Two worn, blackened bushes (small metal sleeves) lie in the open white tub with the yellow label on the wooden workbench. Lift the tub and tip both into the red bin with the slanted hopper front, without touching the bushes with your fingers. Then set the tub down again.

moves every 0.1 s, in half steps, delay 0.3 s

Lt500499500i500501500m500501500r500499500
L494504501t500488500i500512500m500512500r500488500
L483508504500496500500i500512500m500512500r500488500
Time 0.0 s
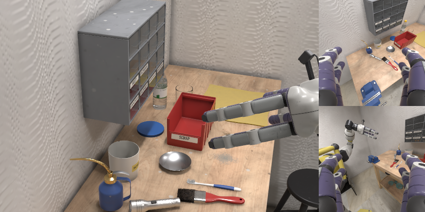C529 R695644559423507437439522576202t529383735i529616735m471616735r471384735e823738601 L554627463436551557572514568201t529617735i529383734m471383734r471617734e585655324

L461520509502492500500t500490500i500511500m500511500r500489500
L438532519502490500500t500494500i500511500m500511500r500489500
L423544529504486501500t500495500i500511500m500511500r500489500
L414556542506482501500t500494500i500511500m500511500r500489500
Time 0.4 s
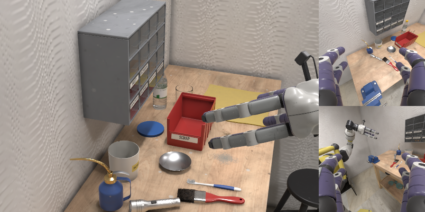C529 R696644559423507437439522576202t529383735i529616735m471616735r471384735e823738601 L551628464435551556571514569185t529605735i529395735m471395735r471605735e585655324

L421562558506482501500t500493500i500510500m500510500r500490500e462488538
L430566570503482503500t500492500i500504500m500504500r500496500e441488560
L444568581503480503500t500492500i500504500m500504500r500496500e423490583
L456568591505480503500t500501500i500505500m500505500r500495500e414500603
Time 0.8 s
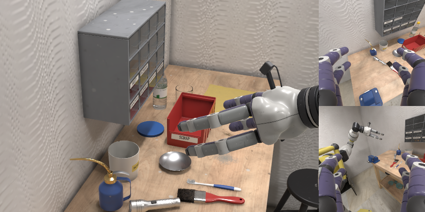C529 R696644559423507437439521576202t529383735i529616735m471616735r471384735e823738601 L532640473429550549562511578161t529596735i529409735m471409735r471590735e581652328

L469568598505480503500t500492501i500521501m500521501r500479501e407514626
L477566599503482503500t500497500i500500499m500500499r500500499
L487564600503482503500t500490500i500507500m500507500r500493500
L494558595503482503500t500501499i500489499m500489499r500511499
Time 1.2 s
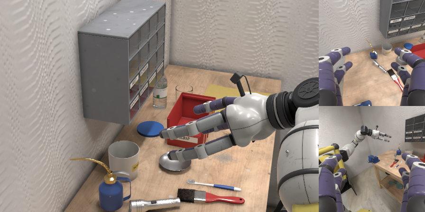C529 R695644559423507437439522576202t529383735i529616735m471616735r471384735e823738601 L522653489423549541551509585151t529592735i529415735m471415735r471585735e569651342

Re502500499 L498562596502482500500e438542652
L499562602501482502500e450530653
L501564611503480503500e458528663
L502570613503480503500
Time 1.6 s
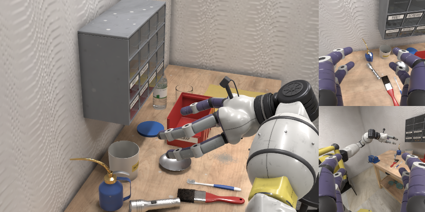C529 R695644559423507437439522576202t529383735i529616735m471616735r471384735e822738601 L520666509418548533540507591141t529585735i529418735m471418735r471582735e552659372

L501570609503480503500
L499572602504482501500e493522638
L492574599504484501500e500486617
L479574590503484503500e503470601
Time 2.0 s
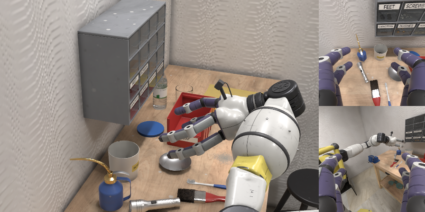C529 R695644559423507437439522576202t529383735i529616735m471616735r471384735e823738600 L519680531414546521526504596148t529587735i529413734m471413734r471587734e544666404

L468572575504486501500e506464581
L460564550504490499500e505466550
L456550529505494497500e503470523
Re503498497 L469530511503498497500e501478502
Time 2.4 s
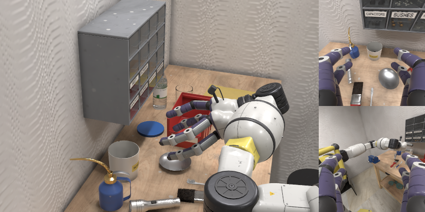C529 R696644559423507437439522576202t529383735i529616735m471616735r471384735e822738601 L515697552411544508510502600148t529587735i529413734m471413734r471587734e544664437

L481516504503500497500e499482494
L492508500
L496502499
hold
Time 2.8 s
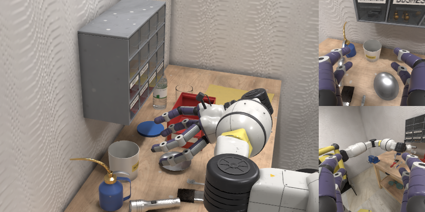C529 R695644559423507437439522576202t529383735i529616735m471616735r471384735e823738601 L508705556410544503504501600148t529587735i529413734m471413734r471587734e545659442

hold
hold
hold
hold
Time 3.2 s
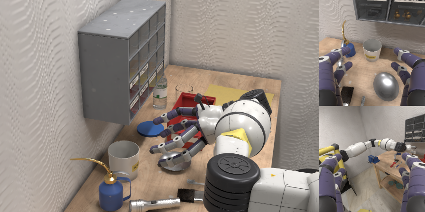C529 R696644559423507437439522576202t529383735i529616735m471616735r471384735e823738601 L508705556411545504505500600148t529587735i529413734m471413734r471587734e545659441

hold
hold
L500500500
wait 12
L498502500
Re500498500 L489508502e500490498
L475518502e500482498
L455532506e499494496
L439548506t500488500i500507500m500507500r500494500e498508489
L425558505i500513500m500513500r500488500
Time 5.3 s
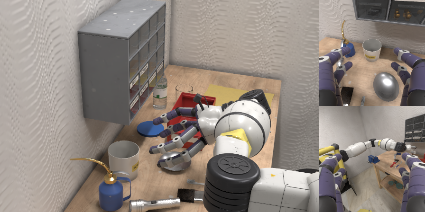C529 R696644559423507437439522576202t529383735i529616735m471616735r471384735e823738601 L507706556411545504505500600148t529587735i529413734m471413734r471587734e545658441

L425560505t500492500
L429550504t500502500i500506500m500506500r500494500
L438544500t500507500
L449540500t500501500i500506500m500506500r500494500
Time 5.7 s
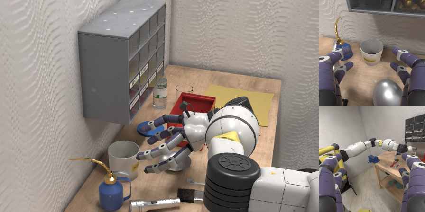C529 R696645559423507437439522576202t529383735i529616735m471616735r471384735e823738601 L494716557411545503504501600132t529578735i529419734m471419734r471581734e545659441

L461530501t500497500i500501500m500501500r500499500
L473520500t500495500i500503500m500503500r500497500
L485512501t500496500i500498500m500498500r500502500
L494506501t500497500i500498500m500498500
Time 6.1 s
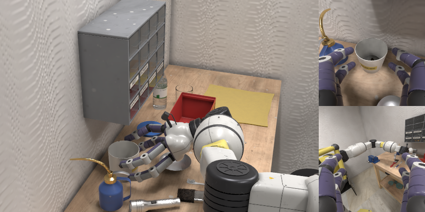C529 R695644559423507437439522576202t529383735i529616735m471616735r471384735e823738601 L481726558411546503504501600129t529581735i529426734m471426734r471574734e545663441

hold
hold
Lt500494500i500506500m500506500r500494500
L500500500t500488500i500512500m500512500r500488500
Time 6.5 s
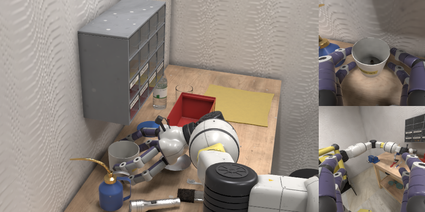C529 R695644559423507437439522576202t529383735i529616735m471616735r471384735e822738601 L477729558411545504504500600122t529575735i529427734m471427734r471574734e545664440

Lt500488500i500512500m500512500r500488500
Lt500489500i500512500m500512500r500488500
Lt500488500i500512500m500512500r500488500
Lt500501500i500499500m500500501r500495500
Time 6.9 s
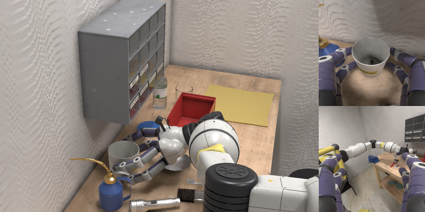C529 R695644559423507437439522576202t529383735i529616735m471616735r471384735e823738601 L477728558411545504505500600111t529569735i529432734m471432734r471569734e544664440

Lt500497499i500506499m500505499r500495499
Lt500493498i500513498m500512498r500490498
Lt500488498i500518498m500517497r500486498
Lm500516498r500485498
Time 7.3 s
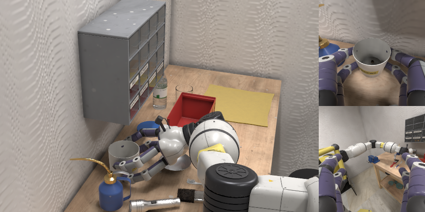C529 R696644559423507437439522576202t529383735i529616735m471616735r471384735e823738601 L477728558411545505505500600099t529562735i529437735m471439735r471560735e544664440

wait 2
L506496499
L513488499
L530472497
L548458497
L574444501
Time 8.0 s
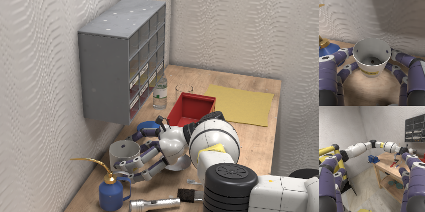C529 R695644559423507437439522576202t529383735i529616735m471616735r471384735e822738601 L478727558411545505505500600096t529561734i529439734m471441734r471560734e544664439

L589434506500500500500t500492499i500511499m500516498r500484498e503472515
L601428517498504500500e504464519
L601430523498506500500
L601438536498512500500
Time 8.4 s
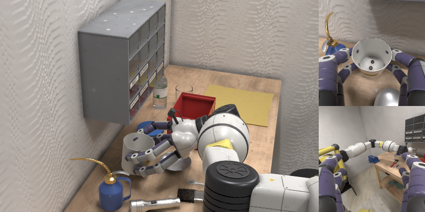C529 R695644559423507437439522576202t529383735i529616735m471616735r471384735e822738601 L490718558411545506507499600091t529559734i529442734m471441734r471560734e544662438

L596440547498516500500
L592444554498520500500
L589448568498524500500
L580456580498528500500e508474535
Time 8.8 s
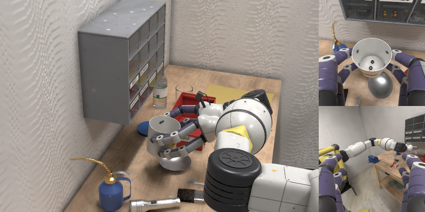C529 R695644559423507437439522576202t529383735i529616735m471616735r471384735e822738601 L514702565412545516517500598091t529559734i529442734m471441734r471560734e545654443

L573460591500530500500e510476537
L565464599502532499500e510482535
L556472605502532499500e510492535
L542478612509530496500e511492533
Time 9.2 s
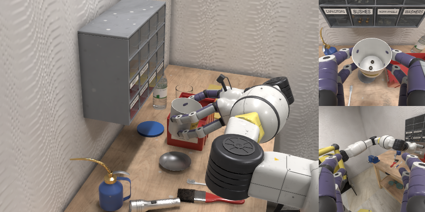C529 R695644559423507437439522576202t529383735i529616735m471616735r471384735e823738601 L532692582417545532536501593091t529559734i529442734m471441734r471560734e547649451

L535484615516526491500e511500533
L528486619522520487500
L521492624522516485500
L512496624522514485500
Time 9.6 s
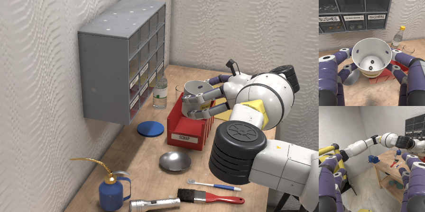C529 R695644559423507437439522576202t529383735i529616735m471616735r471384735e823738601 L543687606426546549553495585091t529559734i529442734m471441734r471560734e551647460

L507498619520512486500
L504500599516508491500
L501500582512506494500e521510544
L502504554e514504528
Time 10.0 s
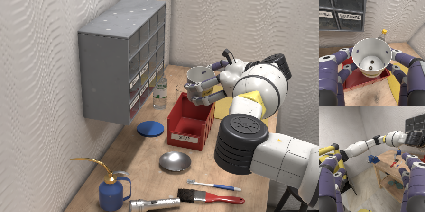C529 R695644559423507437439522576202t529383735i529616735m471616735r471384735e823738601 L546687630434547559557480580091t529559734i529442734m471441734r471560734e554650470

L501500531506504501500e507504514
L501502513
L499500504
hold
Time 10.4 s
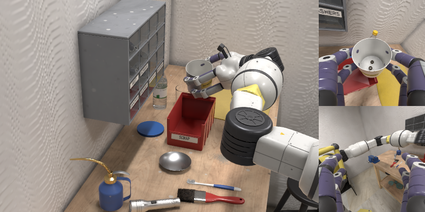C529 R695644559423507437439522576202t529383735i529616735m471616735r471384735e823738601 L547687645437547562557474578091t529559734i529442734m471441734r471560734e560651482

hold
L500500500508496494500
L498502501514490485500
L496502501524482475500
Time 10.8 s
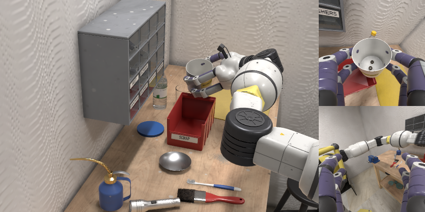C529 R696644559423507437439522576202t529383735i529616735m471616735r471384735e823738601 L547687646438545564558473577091t529559734i529442734m471441734r471560734e560652482

L495500503533476465500
L493500503539470458500
L489500504539468458500
L489502504541468456500e504530509
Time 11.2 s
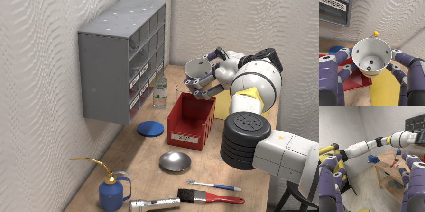C529 R696644559423507437439522576202t529383735i529616735m471616735r471384735e823738601 L547687647438546564545454577091t529559734i529442734m471441734r471560734e560655482

L491502504541468458500
L495502503542468462500
L499500506545470465500
L501502504546470468500
